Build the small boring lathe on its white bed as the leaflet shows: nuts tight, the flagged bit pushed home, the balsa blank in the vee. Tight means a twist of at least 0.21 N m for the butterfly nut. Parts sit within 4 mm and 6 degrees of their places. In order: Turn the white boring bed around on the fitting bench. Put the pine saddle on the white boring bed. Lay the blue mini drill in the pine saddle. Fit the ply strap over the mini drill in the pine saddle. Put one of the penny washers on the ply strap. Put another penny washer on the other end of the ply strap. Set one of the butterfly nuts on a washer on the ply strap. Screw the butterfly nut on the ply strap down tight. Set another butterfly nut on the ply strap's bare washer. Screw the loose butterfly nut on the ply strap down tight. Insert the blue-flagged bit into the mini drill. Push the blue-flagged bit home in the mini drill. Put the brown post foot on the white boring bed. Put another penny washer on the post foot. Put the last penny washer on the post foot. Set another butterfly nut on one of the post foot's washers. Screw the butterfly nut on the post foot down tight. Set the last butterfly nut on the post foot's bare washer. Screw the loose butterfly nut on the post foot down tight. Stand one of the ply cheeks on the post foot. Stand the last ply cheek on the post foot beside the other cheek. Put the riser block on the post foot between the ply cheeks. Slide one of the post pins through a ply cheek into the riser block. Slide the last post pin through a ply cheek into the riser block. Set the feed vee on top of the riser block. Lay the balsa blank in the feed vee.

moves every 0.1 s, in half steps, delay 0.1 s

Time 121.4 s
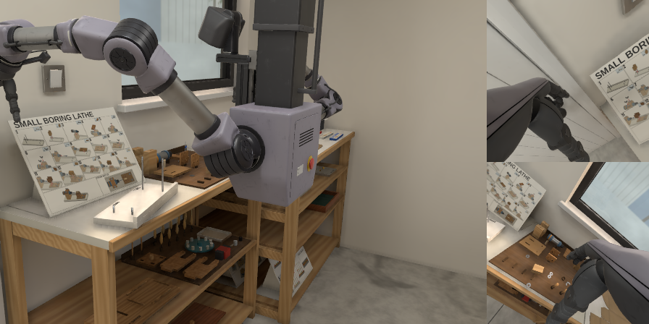C514 R507550673500600500410500543096t515488623i526605624m505606625r484606622l460602603e586552689 L348550530500600500590500457096t515512623i526395624m505394625r484394622l460398603e442504486

hold
B496500500
B485500500
B470500500
B457500500
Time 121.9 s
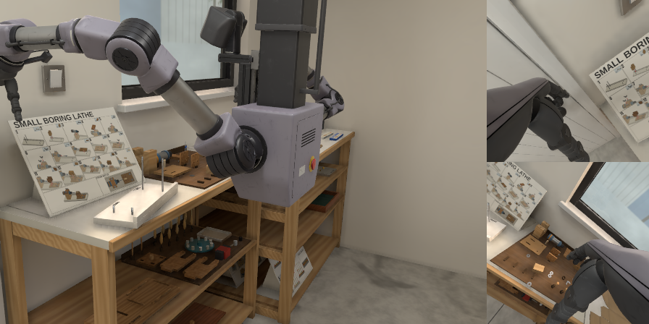C514 R510550672500600500410500543096t515488623i526605624m505606625r484606622l460602603e588552688 L350550529500600500590500457096t515512623i526395624m505394625r484394622l460398603e444504485

B446500500
B439500500
B438500500
B441500500
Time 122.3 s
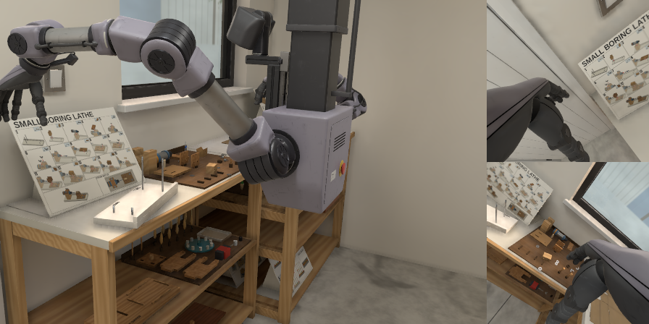C514 R532550661500600500410500543096t515488623i526605624m505606625r484606622l460602603e608552679 L372550519500600500590500457096t515512623i526395624m505394625r484394622l460398603e464504476

B447500500
B456500500
B470500500
B484500500
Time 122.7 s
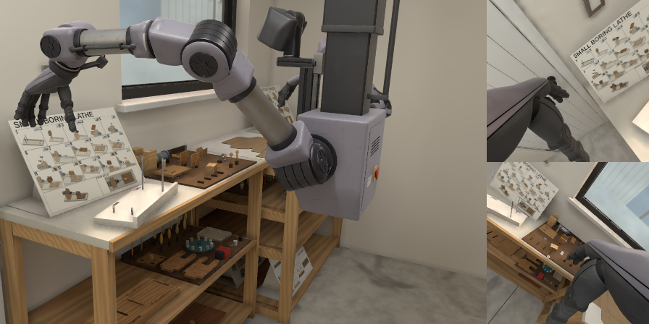C514 R551550652500600500410500543096t515488623i526605624m505606625r484606622l460602603e628552670 L391550509500600500590500457096t515512623i526395624m505394625r484394622l460398603e484504466

B497501503
B506505512
B512510524
B517516536
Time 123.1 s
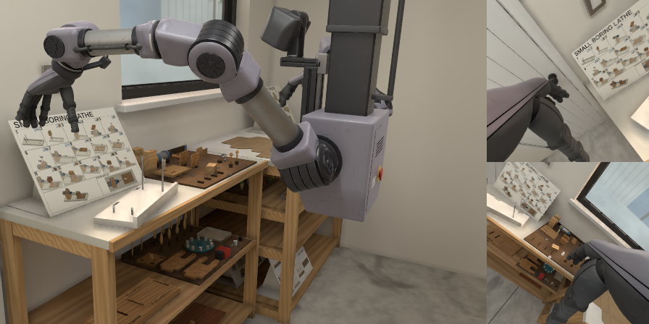C514 R549550651500600500409500541096t515488623i526605624m505606625r484606622l460602603e629552668 L392550505500600500591500459096t515512623i526395624m505394625r484394622l460398603e488504463

B522521546
B526525556
B529528564
B532532572
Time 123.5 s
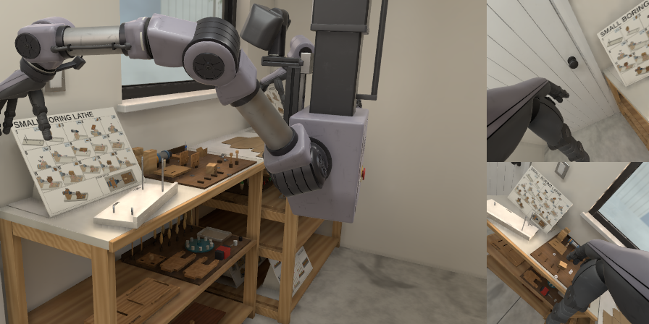C514 R525550643500600500405500530096t515488623i526605624m505606625r484606622l460602603e601552671 L387550480500600500595500470096t515512623i526395624m505394625r484394622l460398603e487504449

B534535577
B535536580
B536537582
B536536579
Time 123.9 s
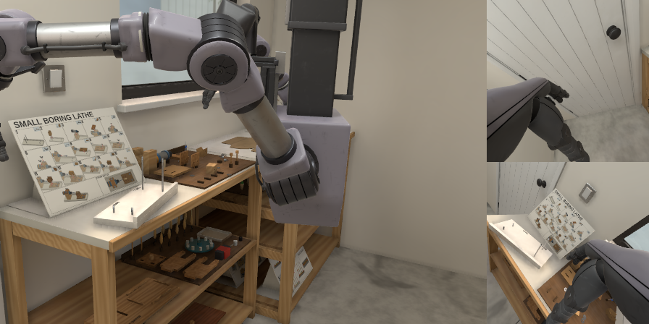C514 R480550619500600500400500506096t515488623i526605624m505606625r484606622l460602603e553552666 L387550427500600500600500495096t515512623i526395624m505394625r484394622l460398603e491504425

B535535578
B533533574
B530530567
B527526558
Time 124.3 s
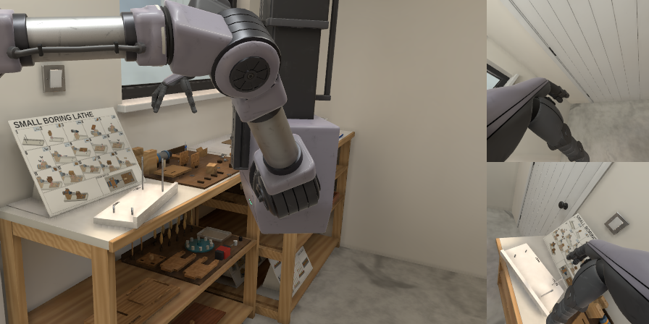C514 R446550589500600500401500483096t515488623i526605624m505606625r484606622l460602603e506552651 L398550381500600500599500517096t515512623i526395624m505394625r484394622l460398603e500504402

B523522550
B518517539
B512511527
B507506516
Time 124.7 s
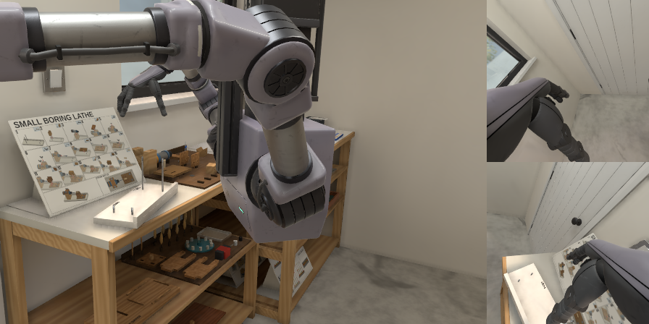C514 R429550567500600500405500470096t515488623i526605624m505606625r484606622l460602603e477552635 L409550354500600500595500530096t515512623i526395624m505394625r484394622l460398603e508504388

hold
hold
hold
hold
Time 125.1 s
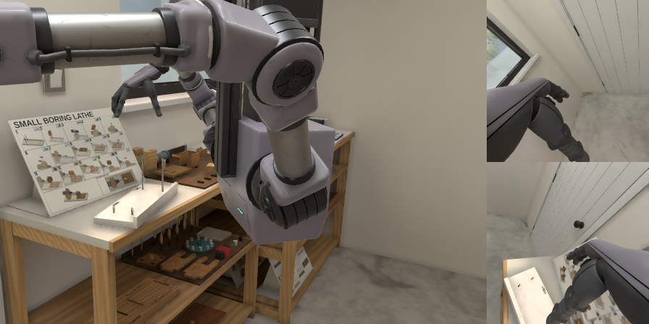C514 R427550565500600500405500469096t515488623i526605624m505606625r484606622l460602603e472552632 L411550352500600500595500532096t515512623i526395624m505394625r484394622l460398603e510504386

hold
R500498500 L500498500
R500494500e500494500 L500494500
R500488500e498490500 L500488500e500488500
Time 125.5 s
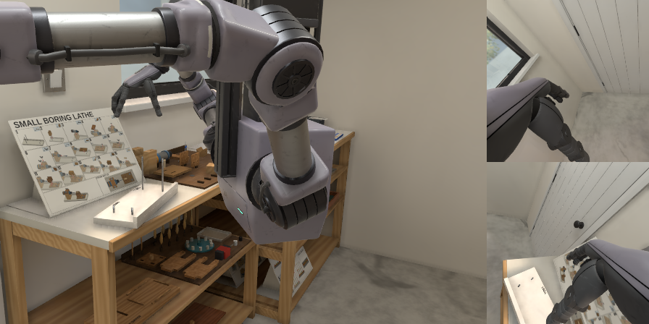C514 R427550565500600500405500469096t515488623i526605624m505606625r484606622l460602603e473552632 L411550352500600500595500532096t515512623i526395624m505394625r484394622l460398603e510504386

R500482500e496484500 L500482500e500480500
R500474500e498474500 L500476500e500474500
R500468500e498468500 L500468500e500466500
R500462500e500460500 L500462500e500462500
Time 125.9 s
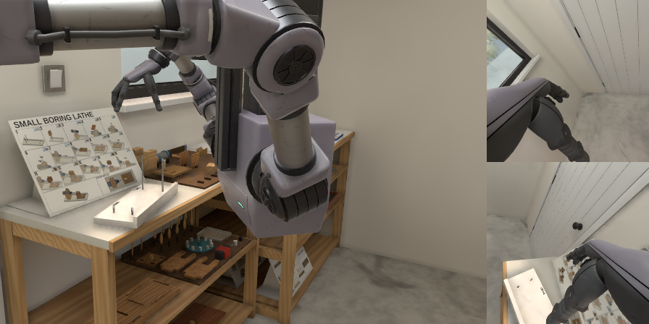C514 R427545565500600500405500469096t515488623i526605624m505606625r484606622l460602603e472548632 L411545351500600500595500532096t515512623i526395624m505394625r484394622l460398603e510500386

R500456500e512450501 L500456500e500458500
R500448500e526434500 L500448500e498456502
R500450500e522438501 L500450500e498456502
R500452500e512446499 L500452500e500456502
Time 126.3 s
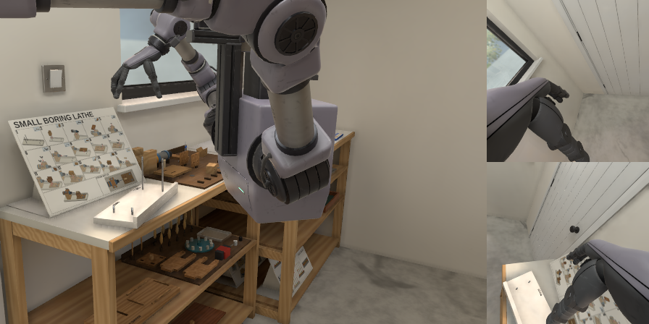C514 R427535565500600500405500469096t515488623i526605624m505606625r484606622l460602603e475537632 L411535351500600500595500532096t515512623i526395624m505394625r484394622l460398603e510492386

R500454498e506452500 L500454500e500458500
R500456498e500456500 L500456500e500456500
R500458500e496460500 L500458500e500456500
R500458500e496460500 L500460500e500458500
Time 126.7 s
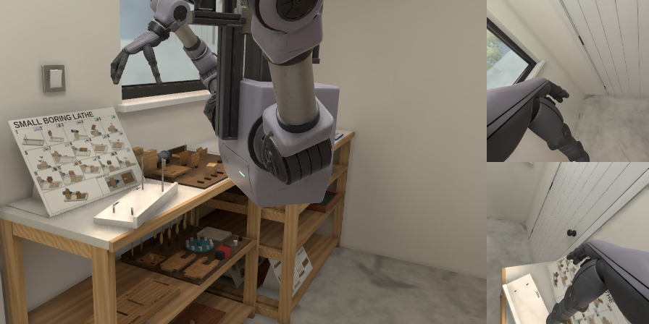C514 R427526565500600500405500469096t515488623i526605624m505606625r484606622l460602603e477526632 L411526352500600500595500532096t515512623i526395624m505394625r484394622l460398603e510483386

R500456500e500456500 L500456500e500456500
R500460500e494462500 L500460500e500458500
R500458500e500458500 L500458500e500458500
R500458500e500458500 L500458500e500458500
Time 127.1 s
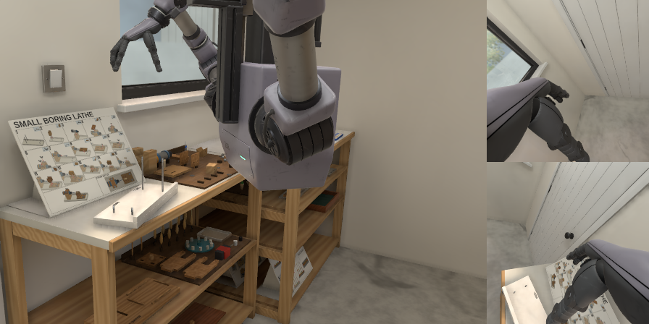C514 R427517565500600500405500469096t515488623i526605624m505606625r484606622l460602603e477518632 L411517352500600500595500532096t515512623i526395624m505394625r484394622l460398603e510474386

R500458500e498458500 L500458500e500458500
R500456500e500456500 L500456500e500456500
R498456500e500456500 L500456500e500456500
R500460500e496460500 L500460500e500458500
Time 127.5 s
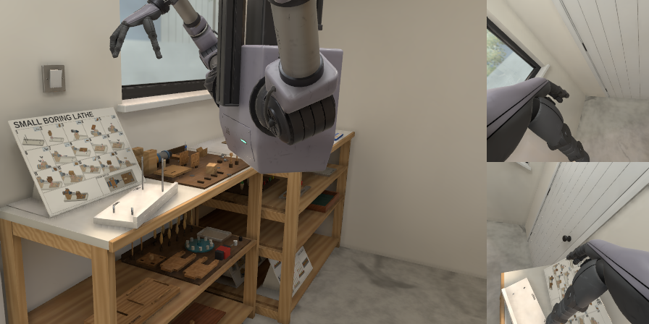C514 R427508565500600500405500469096t515488623i526605624m505606625r484606622l460602603e477508632 L411508352500600500595500532096t515512623i526395624m505394625r484394622l460398603e510465386

R500456500e502456500 L500456500e500458500
R500456500e502454500 L500456500e500456500
R500460500e498460500 L500458500e500458500
R500460500e496460500 L500460500e500458500
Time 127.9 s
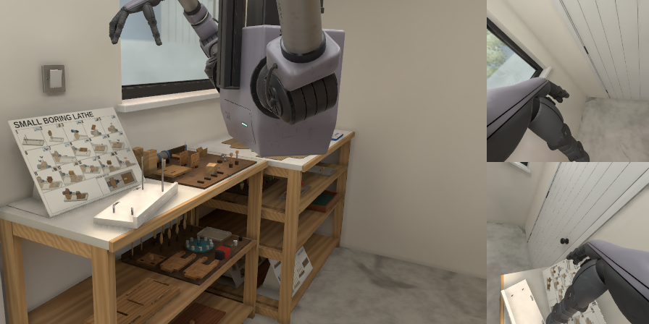C514 R427499565500600500405500469096t515488623i526605624m505606625r484606622l460602603e477499632 L411499352500600500595500532096t515512623i526395624m505394625r484394622l460398603e510456386

R500460500e496462500 L500460500e500460500
R500460500e496462500 L500460500e500460498
R500456500e504454500 L500456500e500458500
R500456500e504454500 L500458500e500458500
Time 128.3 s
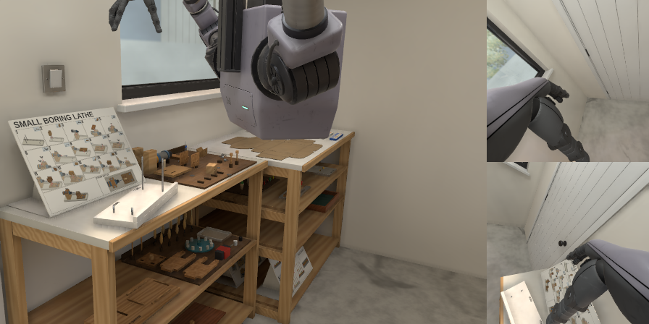C514 R427491565500600500405500469096t515488623i526605624m505606625r484606622l460602603e476491632 L411491352500600500595500532096t515512623i526395624m505394625r484394622l460398603e510447386

R500460500e496460500 L500460500e500458500
R500460500e498460500 L500458500e500458500
R500458500e498460500 L500458500e500458500
R500458500e500458500 L500458500e500458500
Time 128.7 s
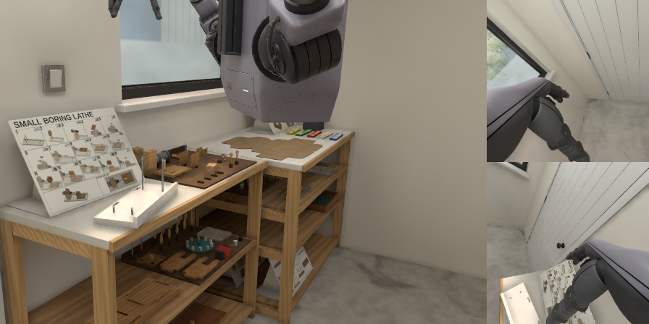C514 R427482565500600500405500469096t515488623i526605624m505606625r484606622l460602603e477482632 L411481352500600500595500532096t515512623i526395624m505394625r484394622l460398603e510438386

R500458500e500456500 L500458498e500458500
R500458500e502456500 L500458500e500458500
R500460500e496460500 L500460500e500458500
R500458500e498458500 L500458500e500458500
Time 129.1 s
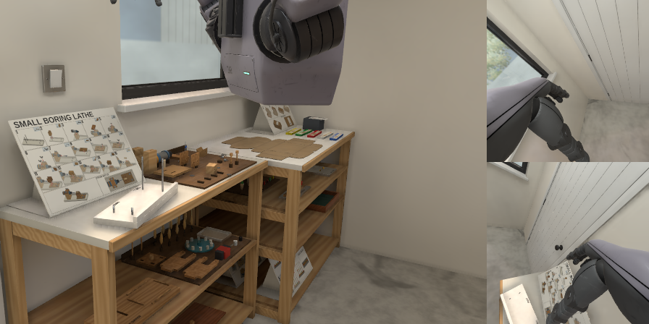C514 R427474565500600500405500469096t515488623i526605624m505606625r484606622l460602603e477473632 L411474351500600500595500532096t515512623i526395624m505394625r484394622l460398603e510429386

R500456500e500456500 L500458500e500458500
R500456500e504454500 L500456500e500456500
R500458500e500456500 L500456500e500458500
R500460500e496460500 L500458500e500458500
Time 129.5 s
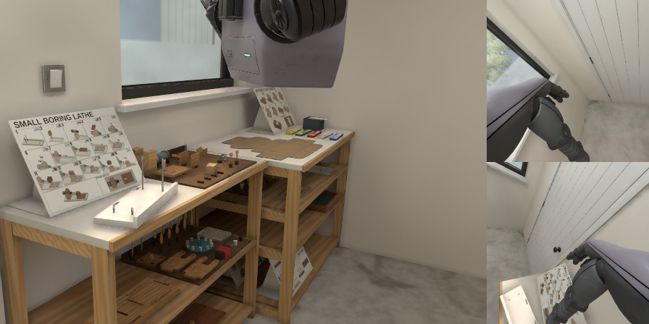C514 R427464565500600500405500469096t515488623i526605624m505606625r484606622l460602603e477464632 L411464351500600500595500532096t515512623i526395624m505394625r484394622l460398603e510420386

R500460500e496462500 L500460500e500458500
R500460500e492464501 L500462500e502458498
R500466500e476478500 L500466500e502458498
R500474500e468490498 L500474500e502464496
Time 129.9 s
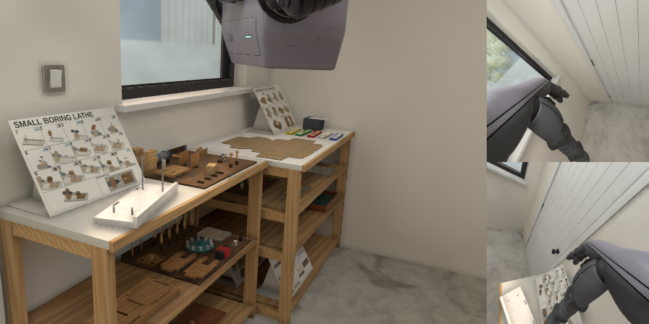C514 R427455565500600500405500469096t515488623i526605624m505606625r484606622l460602603e476456632 L411456351500600500595500532096t515512623i526395624m505394625r484394622l460398603e510412386

R500482500e482490499 L500480500e502476498
R500488500e500486500 L500488500e500488500
Re506490500
hold
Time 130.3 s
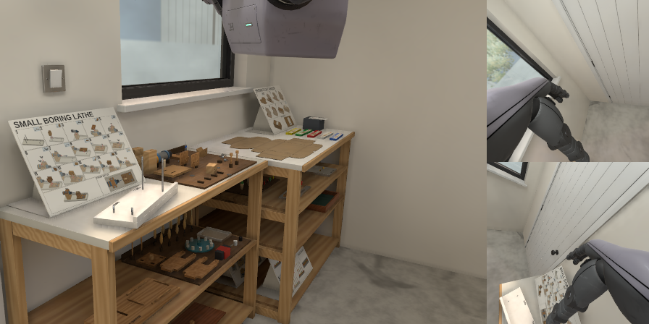C514 R427452565500600500405500469096t515488623i526605624m505606625r484606622l460602603e472454632 L411452351500600500595500532096t515512623i526395624m505394625r484394622l460398603e510406386

hold
R493508484496496496500 L503508492500504504500t500497501i500503501m500503500r500503500l500502501
R484522465489492491500 L505522482501508508500t500496501i500505501m500505500r500505500l501503502
R476542439481488481500 L510542467501510512500t500495501m500505500r500505500
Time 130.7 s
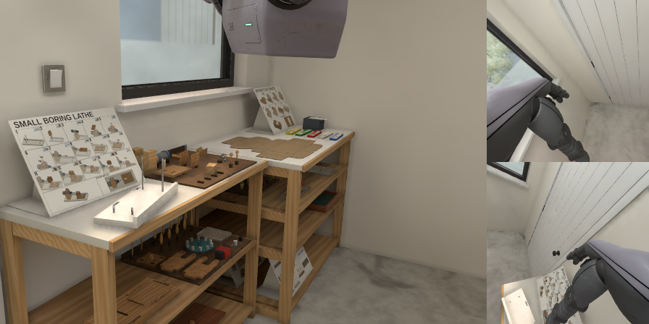C514 R426453563502600498406501467096t515488623i526605624m505606625r484606622l460602603e472453632 L411453350498600500595502530096t515511624i526396625m505395625r484396622l461399604e510407385

R471558418470484474500 L513558457499514518500t500496501i500505500m500505500r500505500l501502501
R471572400462486466500 L517572453497516522500t500494500i500505500m500505500r500505500l501504502
R475580389453490461500 L517576453498516524500i500505500m500505500r500505500l501504502
R481582395451498455500 L517576459496512524500t500496500i500505500m500505500r500505500l501505502
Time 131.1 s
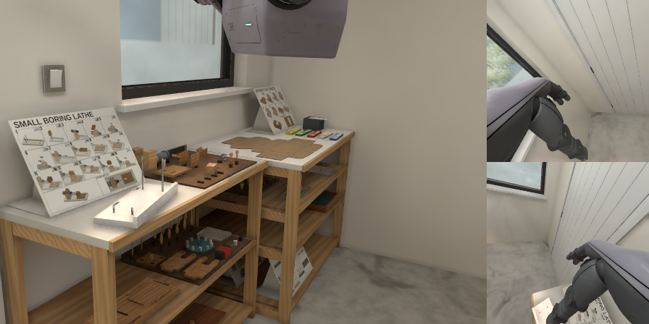C514 R421466544524595478411512456096t515488623i526605624m505606625r484606622l460602603e465455630 L414466341485599500597514520086t515504625i525404626m505402625r485402622l462404606e518416375

R485584397447506451500 L520580461494508524500t500496500i500504500m500505500r500505500
R488582411449516449500 L520578469494504524500t500495500i500504500m500505500r500505500l501503501
R489582421448524445500 L520580471492502525500i500504500m500505500r500505500l501503501
R484576439454532447500 L519576477491500523500t500496500i500504500m500505500r500505500l501505501
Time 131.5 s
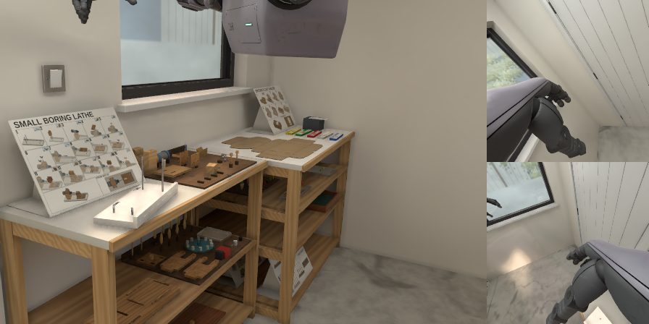C514 R420483523551566445416527454096t515488623i526605624m505606625r484606622l460602603e458461628 L417482334468595497594532514075t515498625i525409626m505408625r485408622l463409608e529432365

R481576453459538449500 L519576481491498519500t500496500i500504500m500505500r500505500l502508501
R478580467465544450500 L521576485491496517500t500496500i500505500m500505500r500505500
R477586477469550448500e518550503 L523578486489492517500t500496500i500504500m500505500r500505500l501505500
R472586496475554450500e526548504 L524578492489490515500t500496500i500505500m500505500r500505500l501505500
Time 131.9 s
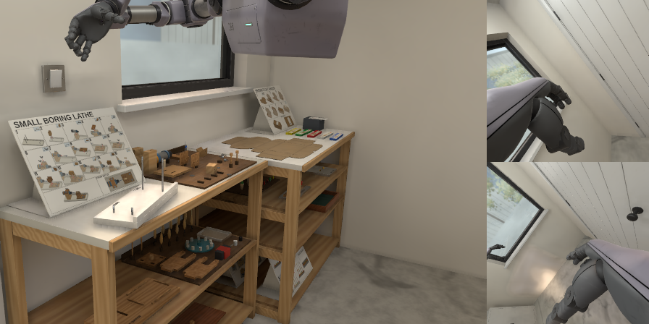C514 R416498513549526417418547466096t515488623i526605624m505606625r484606622l460602603e458475628 L421498329455589490588546513064t515494624i524414626m505414625r486415622l464417609e538451359

R468586508479556453500e528534506 L526576496491488511500t500496500i500505500m500505500r500505500l501505500
R467574518483552461500 L524566500493488508500t499496500i500505500m500505500r500505500l501505500
R467560522488546469500 L518554503492490507500t499496500i500505500m500505500r500505500l501505500
R469548524490542475500 L514546505492490505500t500496500i500505500m500505500r500505500l501505500
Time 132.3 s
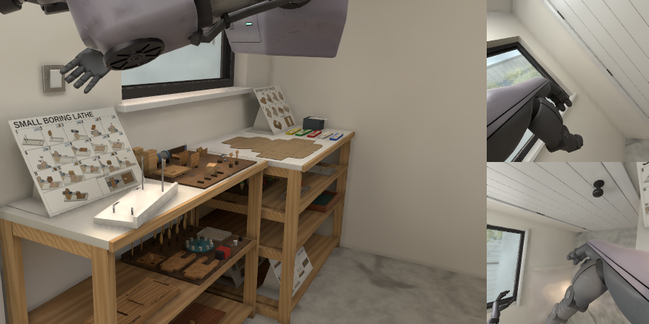C514 R408513515519501402428568487096t515488623i526605624m505606625r484606622l460602603e464483629 L425513329449584480583554516054t515489624i523420626m505421625r486421622l466424609e546470359

R473538524493536478500e508492503 L514540505494492502500t500496500i500505500m500505500r500505500l501505500e519552509
R476528526493530482500e504486504 L514534505496492500500t500495500i500505500m500505500r500505500l501505500e519554511
R474524526495528486500e510496505 L512532507498492498500t500495500i499505500m500505500r500505500l501505500e515544511
R476524528495528488500e522512505 L512530507498494498500t500495500i499505500m500505500r500505500l501505500
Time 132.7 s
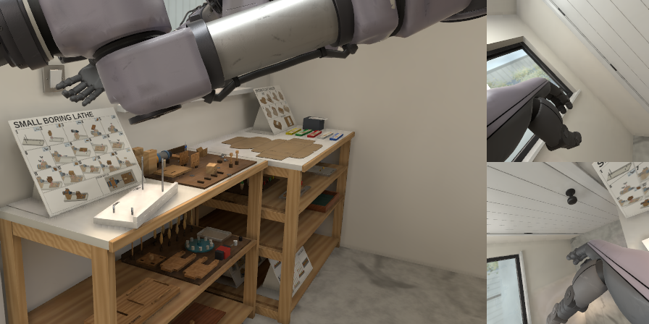C514 R402520519496494400437577498096t515488623i526605624m505606625r484606622l460602603e467484630 L428520329449582474581556519044t515485625i523426626m505426625r487426622l467429609e550481361

R478524527497526486500e526518504 L510528507498494500500t500495500i499506500m500505500r500505500l501505500
R469532544495538480500e536532502 L517540511496490498500t500495500i499506500m500505500r500505500l501505500
R450542567494554474500e544542501 L525558520496486496500t500495500i499506500m500505500r500505500l501505500e520576529
R446552590492566468500 L532570530495484492500t500495500i499506500m500505500r500505500l501505500e525600542
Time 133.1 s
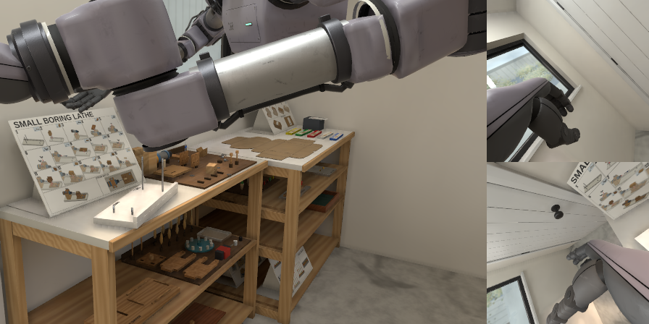C514 R396525526474491404445583507096t515488623i526605624m505606625r484606622l460602603e471488630 L431527331451582470580556522031t515479625i522433626m505432625r487432622l468435609e553488363

R448552600490570469500e536536496 L531572538497486490500t500495500i499506500m500505500r500505500l501505500e521602551
R459558603490572467500e508502501 L533570540499486486500t500494500i499506500m500505500r500505500l501505500
R469562608492572464500e496486504 L533570546501486484500t500494500i499506500m500505500r500505500l501505500
R487568607492568462500e502494502 L533564552501488484500t500494500i499506500m500505500r500505500l501505500
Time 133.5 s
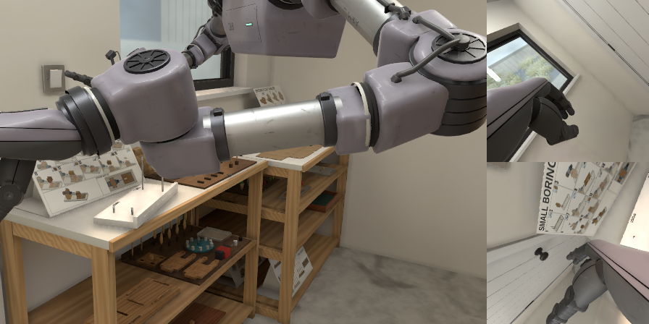C514 R383539550426498433478595522096t515488623i526605624m505606625r484606622l460602603e478494630 L439544339462585463581549531017t515472625i521441626m505439625r488439622l470442609e557509374

R505578608491568458500e520518497 L534562558503490482500t500494500i499507500m500505500r500505500l501505500
R526584595493562456500e535546490 L534558562505492480500t500494500m500505500r500505500
R547592583495560450500e541558483 L532556568507494478500t500494500i500504499m500505500r500505500
R568594566495554446500e537556482 L533552572509498477500t500494500m500505500r500504500
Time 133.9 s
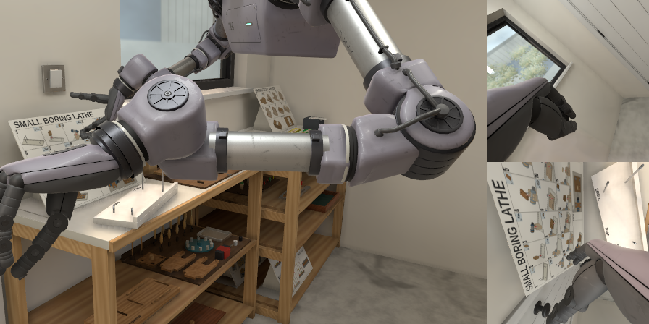C514 R384557573406521472517597518096t515488623i526605624m505606625r484606622l460602603e482498629 L446557351477590463585538538003t515464625i521448626m505446626r489446622l471448609e559526388

R581592551494550444500e535550478 L531546576511500477500t500494500r500503500
R594588534494544442500e531546476 L529542580512504475500t500497499i500501499m500501499
R603580519492538440500e525542478 L527536582513506477500t501487495i499507497m500504498
R610568503492532438500 L525528585513508479500t503475488i499514494m500507496
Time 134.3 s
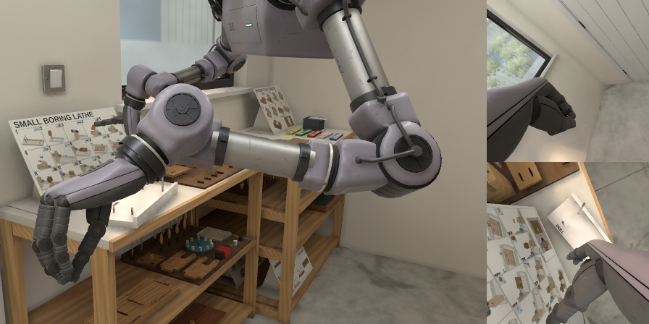C514 R403577584418557501557582502096t515488623i526605624m505606625r484606622l460602603e489508625 L454567368492595470590520539000t515460625i521449625m505449625r489449622l471448609e558540406

R616560491492526438500 L526524587515510479500t502484494i499509497m500504498
R615548479490520439500 L521518585517514481500t501495499i500504499m500501500
R612536471490514441500 L521512581517516483500t501499499i500502499m500500501
R592520470491508450500 L516508567513514485500t501499499i500502499
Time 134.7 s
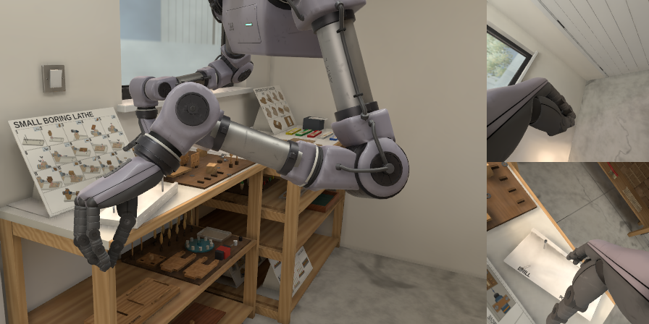C514 R428590582451587509585550486096t515488623i526606624m505606625r484606622l460602603e495516621 L459572386503598480595504532000t514458624i521449626m505450625r489449622l471448609e555548425

R565512476492506464500 L511504547509510489500m500501500
R537506484495504480500 L504500528m500501499
R513502491497500492500 L503500510504502498500
L500500502502500500500
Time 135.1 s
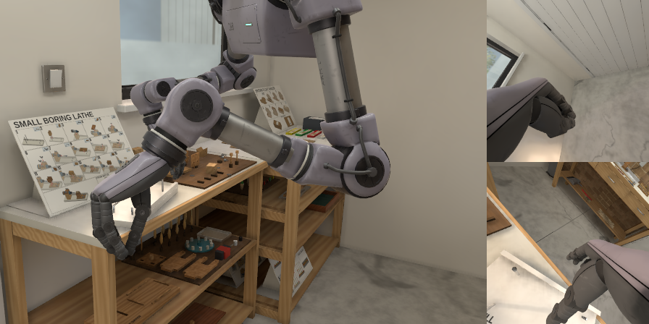C514 R441593577471595506593530481096t515488623i526605624m505606625r484606622l460602603e497521617 L462572396508599485596496526000t515459624i521449625m505451625r489449622l471448609e552551436

L500500498
hold
hold
R498510500t500503501i500497501m500496500r500496500l501497501
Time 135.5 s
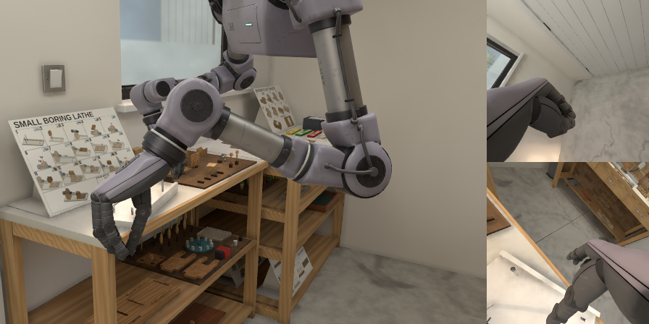C514 R441593577471596506594529481096t515488623i526605624m505606625r484606622l460602603e497522617 L462572395508599485596496526000t515459624i521449625m505450625r489449622l471448609e552551436

R496526498t500507501i499493501m500493500r501493500l501495503
R496540494t500510501i499490501m500490500r501490500l502493503
R495548492500498500500t500511500i499490500m500489500r501490500l501494503
R496544494t500510500i499490500m500489500r501489500l501495502
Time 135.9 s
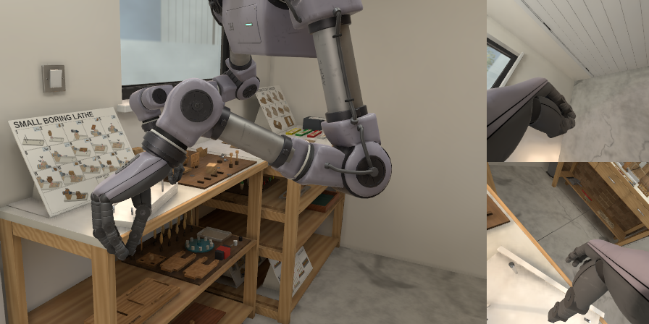C514 R441599577471596505594529481085t515497624i525596626m505598625r485597622l462596606e500528610 L462572395508599485596496526000t515459624i521449625m505450625r489449622l471448609e552551436

R496536494t500510500i499490500m500489500r501489500l501494502
R498522496t500511500i499490500m500489500r501489500l502492502
R500508498t500512500i499490500m500489500r501490500l502491502
Rt500512500i499489500m500489500r501490500l502490501 Lt501496499i500503499
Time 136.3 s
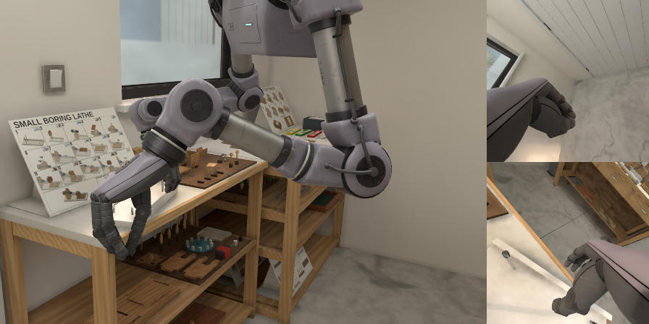C514 R440605576471596505594529482059t515509624i524583626m505584625r486583622l463587609e503537600 L462572395508599485596496526000t515459624i521449625m505450625r489449622l471448609e552551436

Rt500510500i499489500m500489500r501489500l502490500
R500500500t500509500i499489500m500489500r501489500l502490500
Rt500508500i499494500m500495500r500495500l502490500
Rt500502500i500496500m500496500r500496500l501496500
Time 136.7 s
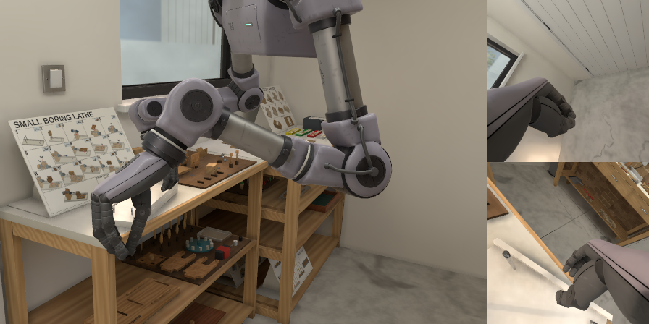C514 R440605576471596505594529482033t515522624i523570626m505570625r487570622l466574610e503537600 L462572395508599485596496526000t515459624i521449625m505450625r489449622l471448609e552551436

Rt500503500l501496500
R500506500t500503499i500496499
R500522500t500501500i500499500
R500538500500498500500t500501500
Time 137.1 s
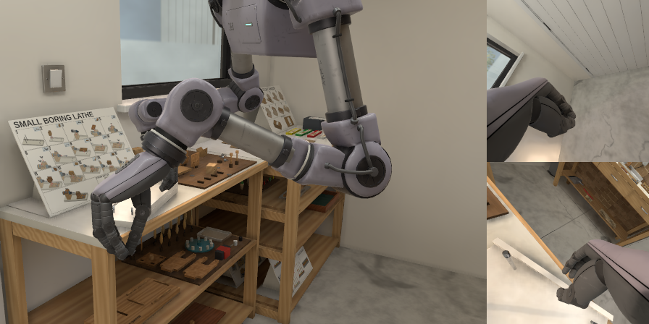C514 R440606576471596505594529482026t515526624i522566625m505568625r487568622l467569610e503537600 L462572395508599485596496526000t515459624i521449625m505450625r489449622l471448609e552551436

R502548498 Li500502499
R502546498
R502538500 Lt500497499
R500524500
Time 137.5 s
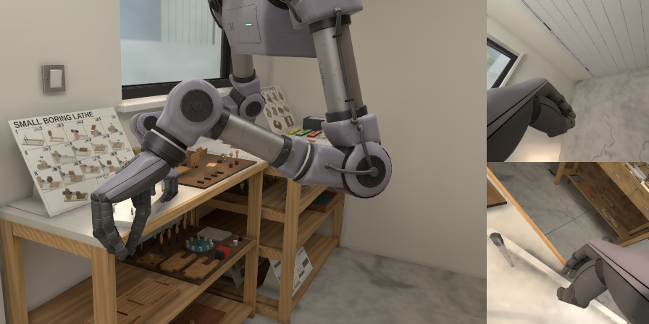C514 R440616576471596505594529483026t515526624i522567626m505567625r487568622l467569610e504542593 L462572395508599485596496526000t515459624i521449625m505450625r489449622l471448609e552551436

R500512500
Lt501497499
hold
hold
hold
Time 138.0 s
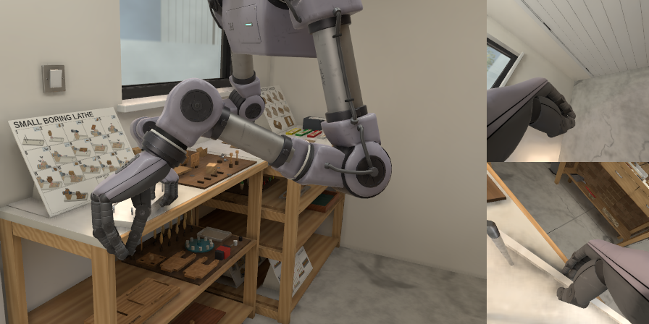C514 R440618576471596505594529483026t515526624i522567626m505567625r487568622l467569610e504543590 L462572395508599485596496526000t515459624i521449625m505450625r489449622l471448609e552551436

hold
R500500502
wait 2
Li500503500
hold
Ri500497500m500499500r500499500l500498500
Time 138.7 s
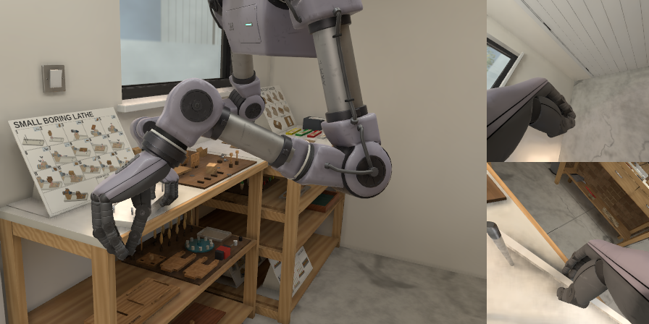C514 R440618576471596505594529483026t515526624i522567626m505567625r487568622l467569610e504543590 L462572395508599485596496526000t515459624i521448626m505450625r489449622l471448609e552551436

Rt500504500i499494500m500495500r500495500l501495500
Ri499493500m500495500l501495500 Li500503499
Rt500504500i499493500m500495500r500495500l501494500
Rt500504500i499493499m500495500r500495500l501494500
